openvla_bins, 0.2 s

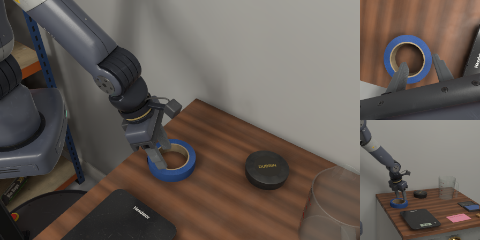R -37 74 743, 34 72 60, -13 67 -73, 48. Camera 626, 0 -73 -68

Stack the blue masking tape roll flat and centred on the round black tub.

128 128 128 128 128 128 116
